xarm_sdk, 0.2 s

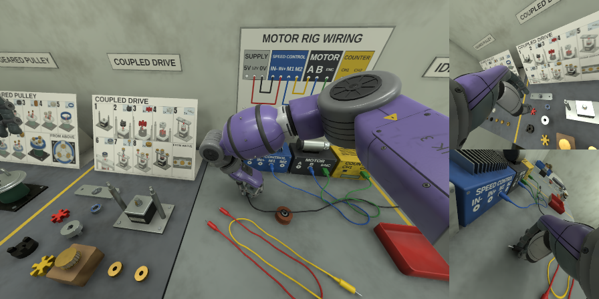R 495 -154 16, 0 0 -100, -31 -95 0, 6, tips 13 35 125, 25 55 126, 6 56 125, -10 42 56. L 460 308 318, 0 0 -100, -96 -26 0, 23, tips 15 -28 125, 24 -66 125, 6 -66 125, -10 -41 66. Base. Camera 183 -16 443, 79 -15 -59, -18 -98 0
right.set_servo_cartesian([494.6, -153.5, 16.1, 180.0, 0.2, -17.8])
right.set_gripper_position(50)
right.move_thumb(12.9, 34.8, 124.7)
right.move_index(24.6, 54.8, 126.4)
right.move_middle(6.3, 56.1, 125.2)
right.move_ring(-9.8, 42.4, 55.7)
left.set_servo_cartesian([459.7, 307.6, 317.8, 180.0, -0.2, -74.7])
left.set_gripper_position(206)
left.move_thumb(15.1, -27.7, 124.7)
left.move_index(24.0, -66.1, 125.3)
left.move_middle(5.9, -65.9, 125.4)
left.move_ring(-10.4, -40.6, 65.8)
base.move(0.0, 0.0, 0.0)

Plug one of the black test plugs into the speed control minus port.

right.set_servo_cartesian([494.7, -153.5, 15.8, 180.0, 0.2, -17.8])
right.set_gripper_position(0)
right.move_thumb(15.4, 39.8, 122.7)
right.move_index(23.1, 55.3, 124.9)
right.move_middle(6.3, 57.6, 124.2)
right.move_ring(-9.9, 41.5, 59.7)
left.set_servo_cartesian([459.8, 307.4, 317.4, 179.9, -0.2, -74.7])
left.set_gripper_position(210)
left.move_thumb(15.0, -27.3, 125.0)
left.move_index(23.5, -66.2, 125.9)
left.move_middle(5.9, -65.5, 125.4)
left.move_ring(-10.4, -40.7, 65.5)
base.move(0.0, -0.1, 0.0)
